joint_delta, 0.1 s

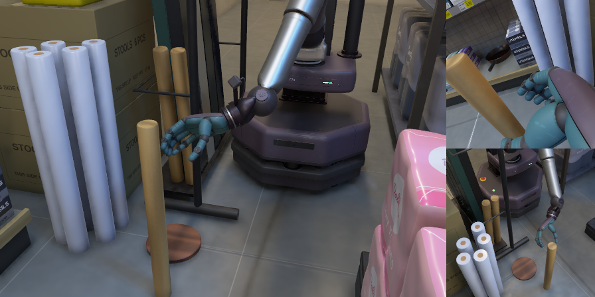R joints -4 58 -17 77 93 -39 20, 740 -230 408, 81 -29 -51, -32 -95 2, 66, tips 15 6 125, 21 87 125, 4 87 125, -12 88 122, -27 88 110. Torso joints 139. Camera 1540 86 873, -85 -22 -47, -25 97 0

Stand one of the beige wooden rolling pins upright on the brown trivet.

R547531513432503547444501t500500500i500501500m500500500r500500500l499502500
